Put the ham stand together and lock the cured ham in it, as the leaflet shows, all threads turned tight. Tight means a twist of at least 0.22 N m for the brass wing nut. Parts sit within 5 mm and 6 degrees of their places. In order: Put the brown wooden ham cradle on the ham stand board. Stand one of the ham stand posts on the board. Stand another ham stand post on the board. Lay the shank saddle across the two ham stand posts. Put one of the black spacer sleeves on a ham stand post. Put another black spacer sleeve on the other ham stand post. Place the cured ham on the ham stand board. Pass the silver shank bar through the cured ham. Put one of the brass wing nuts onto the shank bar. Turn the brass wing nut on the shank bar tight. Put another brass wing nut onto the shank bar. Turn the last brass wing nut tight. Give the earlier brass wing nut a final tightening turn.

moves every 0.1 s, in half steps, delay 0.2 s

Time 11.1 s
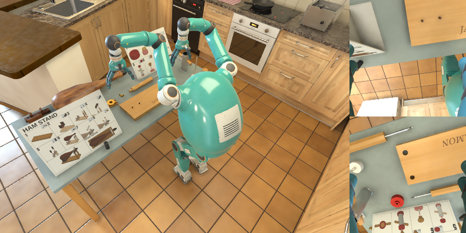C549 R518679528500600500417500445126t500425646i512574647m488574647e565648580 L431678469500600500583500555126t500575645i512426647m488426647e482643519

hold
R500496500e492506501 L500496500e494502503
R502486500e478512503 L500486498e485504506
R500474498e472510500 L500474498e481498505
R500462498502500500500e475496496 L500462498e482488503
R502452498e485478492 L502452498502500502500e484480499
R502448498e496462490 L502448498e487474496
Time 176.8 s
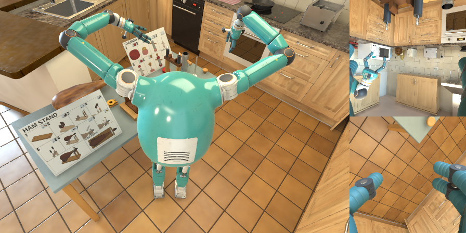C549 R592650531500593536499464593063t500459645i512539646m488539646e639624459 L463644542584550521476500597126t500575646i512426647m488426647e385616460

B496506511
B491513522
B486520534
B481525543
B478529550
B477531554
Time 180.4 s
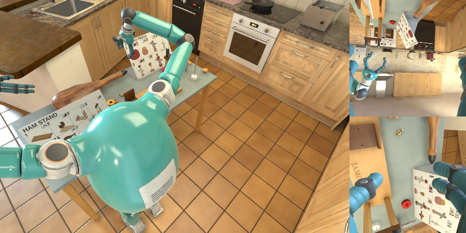C549 R435650500475593526434464566063t500459645i512539646m488539646e520624482 L336644417545550574414500552126t500575646i512426647m488426647e338616304

hold
hold
R498512502500500498500e493514507 L498514502498500498500e490520502
R495534505497500496500e485544521 L495536505e474558502
R493554505495500497500e481570531 L493558505497500496500e464590500
R496552503e484578529 L496554503498500498500e467602495
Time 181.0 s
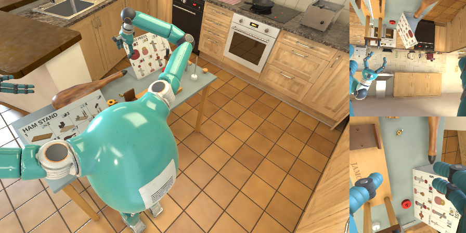C549 R435652500476594525433465566063t500459645i512539646m488539646e518628484 L336646417545550574414501552126t500575646i512426647m488426647e336621304

R504538497502500502500e491572522 L502534498e474594492
R507526495e493562517 L507522493503500504500e483580493
R505516493502500502500e490548514 L507512495505500503500e487564496
R503500495502500502500e493528509 L506496497505502503500e492542499
R502492498502500502500e496510503 L504490497502502502500e494516501
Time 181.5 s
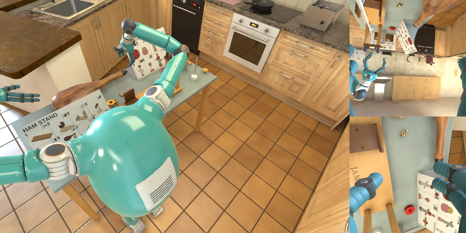C549 R435664500476594524433466566063t500459645i512539646m488539646e515644489 L335659417545551573414503551126t500575646i512426647m488426647e330642303

Le498506500
hold
hold
hold
Le504488499
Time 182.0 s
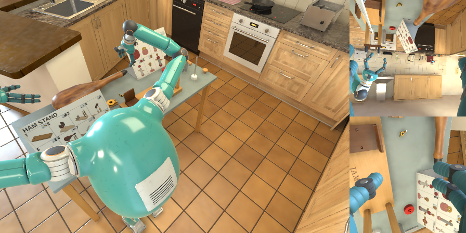C549 R435664499475593526434464565063t500459645i512539646m488539646e514648490 L336658417545550574414500552126t500575646i512426647m488426647e329648303

Le507478495
Le508476497
Le508476497
Le508478497
hold
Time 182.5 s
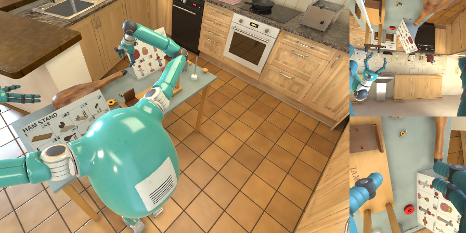C549 R435664499475593526434464566063t500459645i512539646m488539646e514648491 L336658417545550574415500552126t500575646i512426647m488426647e330644303

Le506482499
Le508476499
Le508478499
Le506482501
Le506482501
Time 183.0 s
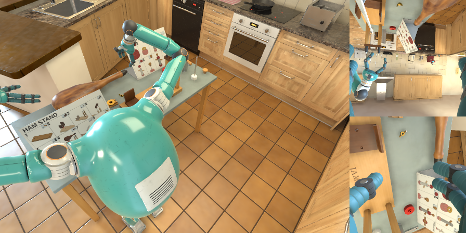C549 R435664499475593526434464566063t500459645i512539646m488539646e514648491 L336658417545550574415500552126t500575646i512426647m488426647e332637302

Le506482501
Le506484501
hold
hold
hold
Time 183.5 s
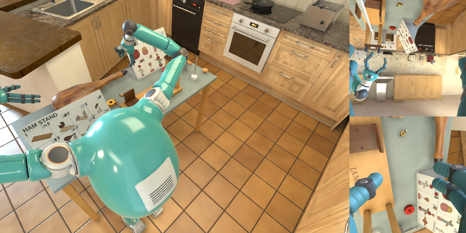C549 R435664499475593526434464566063t500459645i512539646m488539646e514648491 L336658417545550574415500552126t500575646i512426647m488426647e334633302

hold
R489520520e504496497
R477542544e498500500
R466558564
R459570575
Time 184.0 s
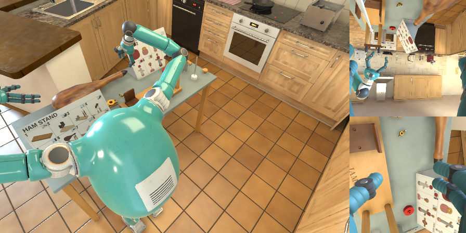C549 R433668504475593525434464566063t500459645i512539646m488539646e514648491 L336658417545550574415500552126t500575646i512426647m488426647e334633302

R458576580500498500500
R456576580
R456574580 L500500500502500498500
R456574580
R456574580 L498500500500500500500
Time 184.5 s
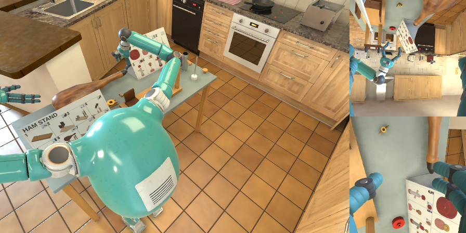C549 R421688525475594524433465565063t500459645i512539646m488539646e504659495 L336658417545550574415500552126t500575646i512426647m488426647e334633302

R456574580
R456576580
R458572578502498502500
R462562567
R472548551
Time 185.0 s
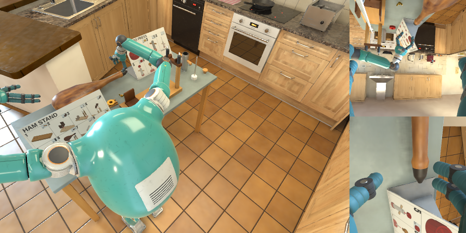C549 R408709546475594524432465565063t500459645i512539646m488539646e488671498 L336658417545550574414500552126t500575646i512426647m488426647e334633302

R484524529
R495506509
hold
hold
R495516505
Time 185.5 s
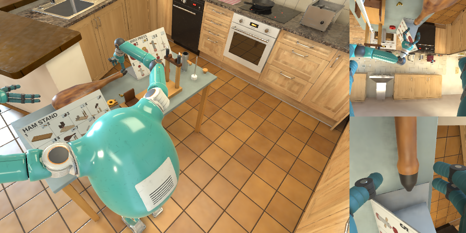C549 R404716553475594525432465564063t500459645i512539646m488539646e481673497 L336658417545550574415500552126t500575646i512426647m488426647e334633302

R489536510
R486552512
R484560517500500502500
R482562517
R484560515
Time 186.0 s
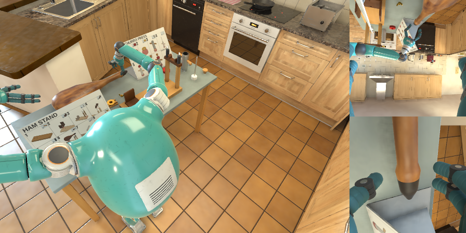C549 R402724555474593524432465564063t500459645i512539646m488539646e478676497 L336658417545550574415500552126t500575646i512426647m488426647e333633302

R488548512
R489538510
R493526507
R495518505
hold
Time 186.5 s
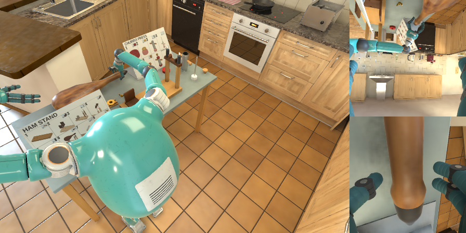C549 R398738558474593524432464564063t500459645i512539646m488539646e470682495 L336658417545550574415500552126t500575646i512426647m488426647e333633302

hold
R500500500
hold
Rt500504500i500496500m500496500
Rt500505500i500495500m500495500
Rt500505500
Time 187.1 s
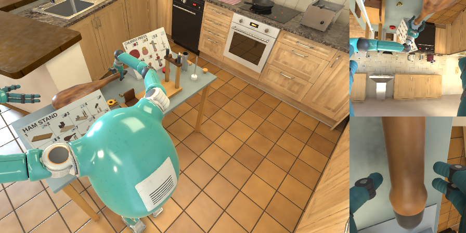C549 R398739559474593525432464564062t500460645i512539646m488539646e469683494 L336658417545550574415500552126t500575646i512426647m488426647e334633302

Rt500505500i500495500m500495500
Rt500505500i500495500m500495500
Rt500505500i500495500m500495500
Rt500505500i500495500m500495500
Rt500505500i500495500m500495500
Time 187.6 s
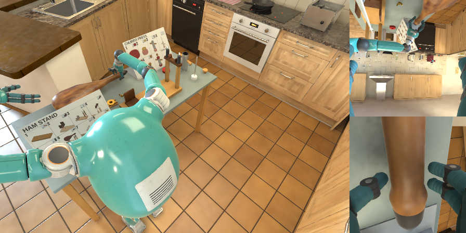C549 R398739559474593525432464564049t500467645i512532646m488532646e469683494 L336658417545550574415500552126t500575646i512426647m488426647e334633302

Rt500505500i500495500m500495500
Rt500505500i500495500m500495500
Rt500505500i500495500m500501500
Rt500499500i500495500m500501500
Rt500505498i500497499m500496499
Rt500514495i500491497m500488497
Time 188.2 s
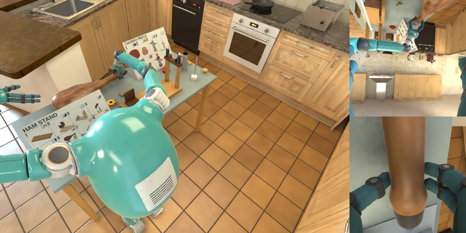C549 R398739559474593525432464564037t500473646i512525647m488529647e469683494 L336658417545550574415500552126t500575646i512426647m488426647e334633302

Rt500523492i500484495m500482495
Rt500524491i500483494m500481495
Ri500483494
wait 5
R500496500
hold
hold
R498480498504502497500
R497462496507502493500
R493440493511500492500
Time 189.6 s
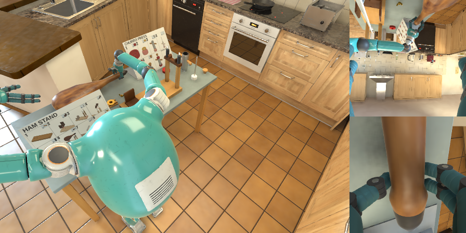C549 R398739559474593525432464564033t500475645i512524646m488526646e469683494 L336658417545550574415501552126t500575646i512426647m488426647e333634302

R490424487513500490500
R487416484514500486500
R483412480516500483500
R480410479516500485500
R478408475516500485500e473454498
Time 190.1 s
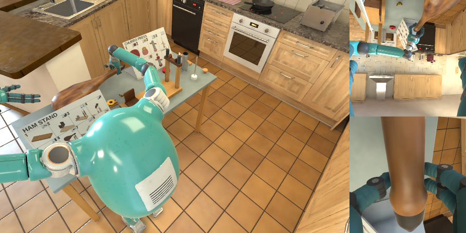C549 R396723557485592536428465560033t500475645i512524646m488526647e467675495 L336658417545550574415500552126t500575646i512426647m488426647e334634302

R475410471516500483500e467452495
R473412470516500485500e462456492
R473418468514500486500e460460488
R468416466514500486500e455456485
R468418463514500486500e452458481
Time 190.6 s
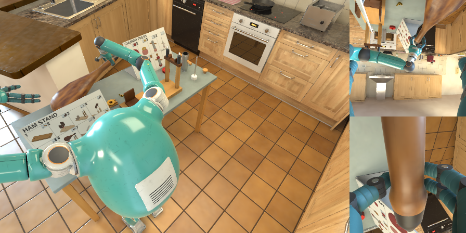C549 R390702551496587548424466555033t500474645i512524646m488526647e460666494 L336658417545550574415501552126t500575646i512426647m488426647e333634302

R464418461516500485500e450458476
R461418458516500485500e445456470
R461426458514500486500e444460466
R457428456514500488500e443460460
R454430455516498487500e443460456
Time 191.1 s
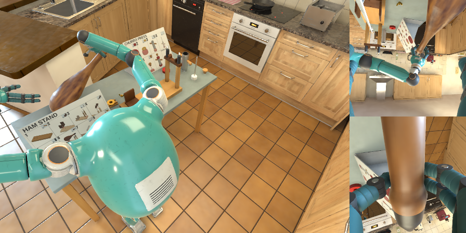C549 R382681542508579560419470551033t500474645i512524646m488526647e447655488 L336658417545550574415501552126t500575646i512426647m488426647e333634302

R452434455519492489500e453466461
R453440459521486493500e471476472
R458450464522482499500e494484489
R466460467523480504500e511492504
R471464470521478507500i500481493m500480493e518496511
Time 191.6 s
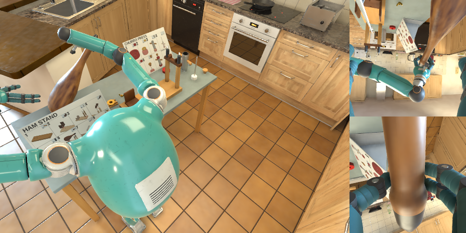C549 R371664532512567573414471542033t500475645i512524646m488526647e435646479 L336658417545550574415501552126t500575646i512426647m488426647e333634302

R471464470521476507500e522496513
R471466470521476507500e518496511
R471464468519474507500e518496511
R471468470519474505500e518494509
R473470470519476505500
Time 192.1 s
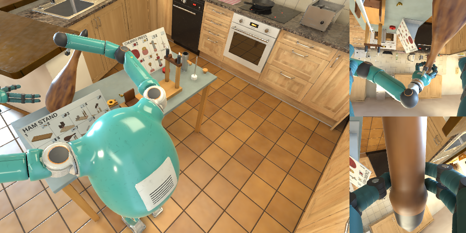C549 R362655525494552585410461517033t500475645i512524646m488526647e438644481 L336658417545550574415500552126t500575646i512426647m488426647e334633302

R473468468517474507500
R475472470517474507500
R477474469517474505500
R477474469517474505500
R477476469517474505500
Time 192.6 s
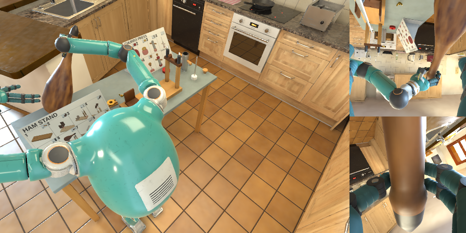C549 R354647517471536589411455489033t500475645i512524646m488526647e442643483 L336658417545550574415501552126t500575646i512426647m488426647e334633302

R477476471517474505500
R479478471515472506500
R479478471515472508500
R482480473515472508500e524500512
R482482473515472506500e526498512
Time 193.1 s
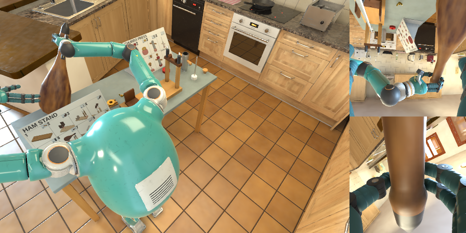C549 R348641509449521583419455462033t500475645i512524646m488526647e447644486 L336658417545550574415501552126t500575646i512426647m488426647e334633302

R483482472513472506500
R484484474513472506500 L500500500
R486484476513472506500 L487514508
R486486476513472506500 L475530520
R486486476513470506500 L462544530500498500500
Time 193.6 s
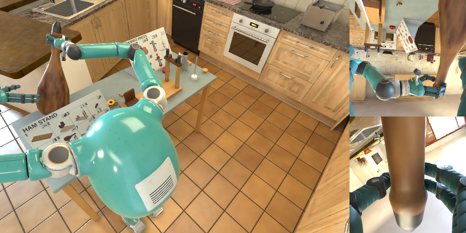C549 R342637502429508570434457438033t500475645i512523646m488526647e453645489 L336658417545550574415500552126t500575646i512426647m488426647e333634302

R489488480511470506500 L453550536e483506545
R489488481509470507500 L449556538e482508553
R489488481509470507500 L449556538
R494490485509472507500 L449556538
R494490485509472507500 L449554538502498502500
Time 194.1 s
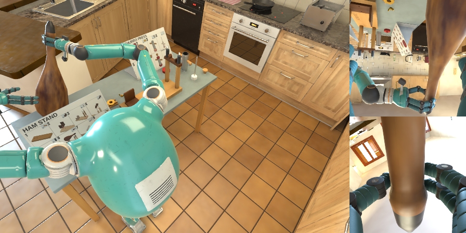C549 R338634496413497548456462418033t500475645i512523646m488526646e459648492 L325670426545550574414501552126t500575646i512426647m488426647e329635313

R496492488509472507500 L449556538
R498492490507476507500t500523492i500484495m500482494 L451556538500496500500
R499494494503480506500 L459546533
R499494496503486504500 L469534523
R502496498502492502500 L484518513
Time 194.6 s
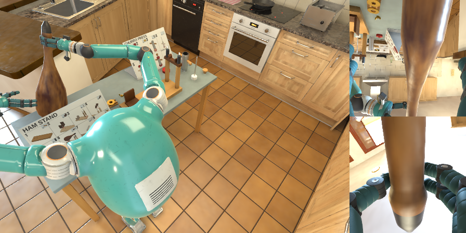C549 R336633492404489525480467408033t500474645i512523646m488525646e465652495 L311686436544549575414501551126t500575646i512426647m488426647e324644329

hold
L500498500
hold
hold
R500496498
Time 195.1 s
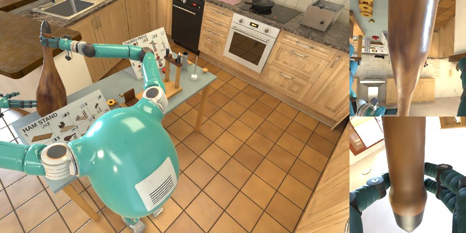C549 R336633491402488518486469406033t500474645i512523646m488525646e466653495 L306690440544549575413500550126t500575646i512426647m488426647e323648335

R499496496 L502498498
hold
hold
L500498498
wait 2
L506508515500502502500
L513518532501504504500
L520528548501504504500
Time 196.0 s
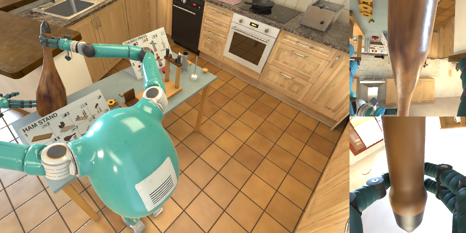C549 R336633491402488518486469406033t500474645i512523646m488525646e466653495 L306690440544550575413500550126t500575646i512426647m488426647e323648336

R500496498 L525532555500504502500
L531536556e506516550
L533536554
L532534550
L529530544
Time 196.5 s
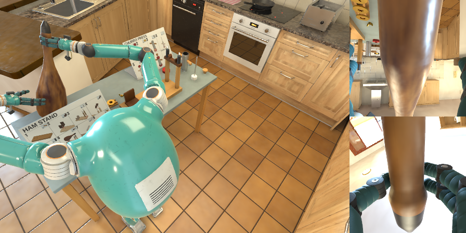C549 R336633491402488518486469406033t500474645i512523646m488525646e466653495 L313699454545550573415499553126t500575646i512426647m488426647e324653349

L524524537
L517518528
L511512519
L510508513
L505504505
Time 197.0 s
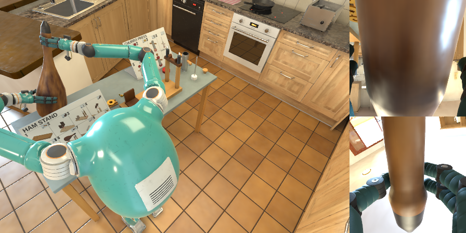C549 R336633491402488518486469406033t500474645i512523646m488525646e466653495 L319706465545550574415499553126t500575646i512426647m488426647e326657357

hold
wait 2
Lt500495500i500505500m500505500
hold
Lm500505500
Lt500496500i500503500m500504500
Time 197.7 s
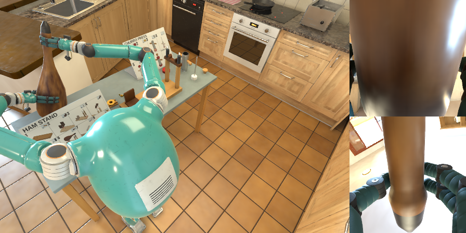C549 R336633491402488518486469406033t500474645i512523646m488525646e466653495 L320707466545550574415498553126t500572646i512429647m488429647e326658357

Li500504500m500505500
Lt500497500m500504500
Lt500497500i500503500m500504500
Lt500497500i500503500m500504500
Lt500497500i500503500m500504500
Lt500497500i500503500m500499500
Lt500497499i500503499
Lt500497499i500499499
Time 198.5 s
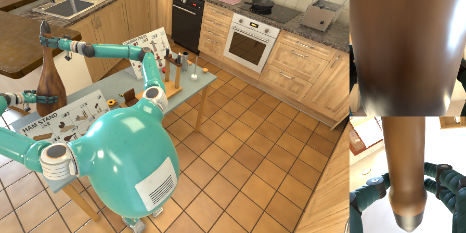C549 R336633491402488518486469406033t500474645i512523646m488525646e466653495 L320707466545550574415498553108t500563646i512438647m488438647e326658357

Lt500497500i500498500
Lt500497501i500504501m500504501
Lt500487502i500513502m500512502
Lt500477502i500521502m500520502
Lt500474501i500521502m500520502
Li500521501m500520501
Lt500474500
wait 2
R502488500 L502496500
R504478501e506478497 L502494500
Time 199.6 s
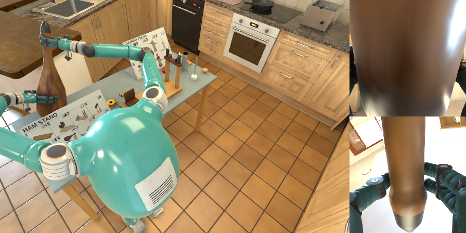C549 R336633491402488518486469406033t500474645i512523646m488525646e466653495 L320707466545550574415498553103t500559646i512439647m488439647e326658357

R504472501 L502488500
R506468501 L502482500
R508462501 L504478499
R510460502 L504472497
R512464502 L501470496
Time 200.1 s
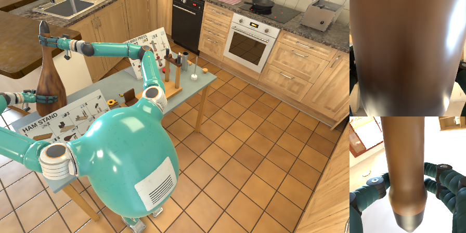C549 R335632491402489518487468406033t500474645i512523646m488526646e466650495 L319706466545551573415499553103t500559646i512439647m488439647e326657357

R510480498t500522492i500487496m500482495 L495470497
R502504500t500511496i500488496m500491498
R498506500t500509498i500487497m500493499
Ri500487496m500492498
Rt500511496i500489497
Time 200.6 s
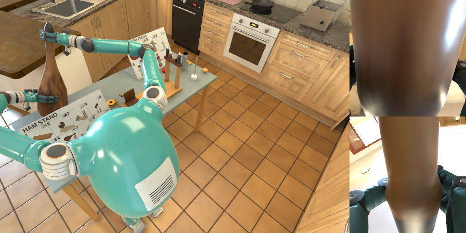C549 R337625492403487518487469406001t500491640i512511642m488509642e467647494 L321706466546552572416498555103t500557647i512438646m488436646e326656357

R502510498t500509496i500492497m500495498
R502512498t500503499i500498500m500499500 L490476500
Rt500499500i500501500m500502500 L490480500
R499514496t500498500i500503500m500503500 L490484498
R497516494t500497499i500503499m500504500 L490488498
R497516494t500497500i500504500m500505501 L488490498
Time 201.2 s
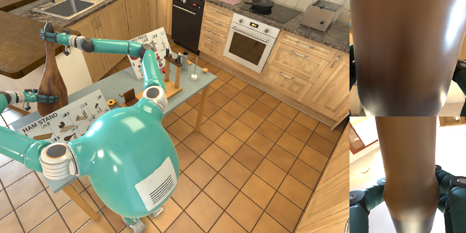C549 R337625492403487518487469406003t500489642i512510644m488508642e467647494 L321706466546551572416498555103t500557647i512438646m488436646e326656358

R497512496t500484502i500515502m500516503 L490492498
R497510496500502500500t500476503i500520503m500521504 L490494498
R498508498t500474502i500518503m500519503 L490494498
R498508498t500487501i500512502m500512502
R498506498t500498501m500506501
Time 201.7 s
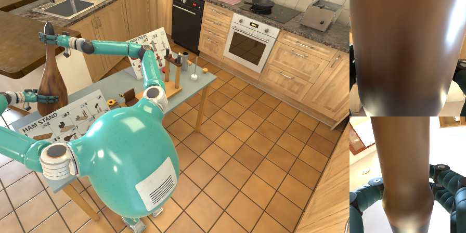C549 R336628491403487519486469406040t500469645i512526645m488526645e466649494 L321706466546550573416498554103t500557647i512438646m488437646e326657358

R497504496t500503500
R499502496500500502500t500503500
R503502495m500501500
R507500495
R513498492
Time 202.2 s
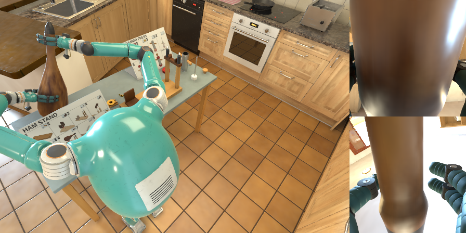C549 R336630491403487519486468406054t500463645i512534647m488534647e465651495 L321706467546550573416499554103t500557647i512438646m488437646e326657358

R515500492
R513500494
R509498493
hold
hold
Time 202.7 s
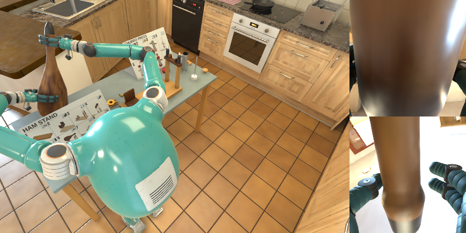C549 R339630489403486519486468406054t500463645i512534647m488535647e468651495 L321706467546550573416499554103t500557647i512438646m488437646e326657358

hold
R506502499502500502500t500505500i500495500m500495500
R512506500505502503500
R516508501505504505500t500505500i500495500m500495500
R517506503503504506500t500505500i500495500m500495500
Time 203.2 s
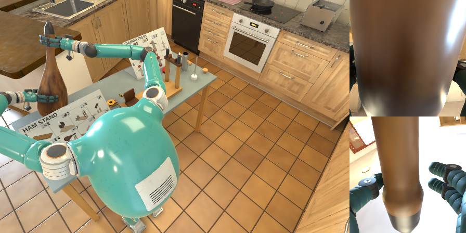C549 R341631489403485519486469406048t500467645i512532647m488532647e469653496 L321706467546550573416499554103t500557647i512438646m488437646e326657358

R510504500503502504500t500505500i500495500m500495500
R506500499t500505500i500495500m500499500
R504500499t500499500i500495500
Rt500499500i500495500
Rt500509498i500493498m500491498
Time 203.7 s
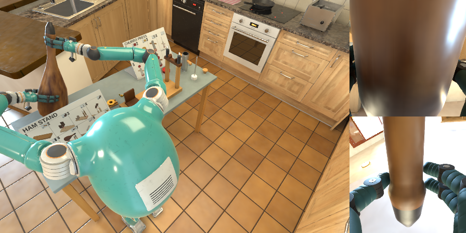C549 R343632490404482521485471406040t500471646i512526647m488530647e471656496 L321706467546550573416499554103t500557647i512438646m488437646e326657358

Rt500519494i500488496m500485496
Rt500520494i500488496m500485496
Rm500487496
Ri500487496m500486496
Rt500519494m500485496
Ri500486496
hold
Rt500520494m500484496
Rt500520493i500485495
Rt500521493m500483496
Rt500516495i500488496m500487497
Rt500505499i500496499m500496499
Rt500499500i500501500m500501500
Rt500498500i500502500m500502500
Rt500497500i500503500m500503500
Rt500497500i500503500m500503500
hold
R499500496t500499500
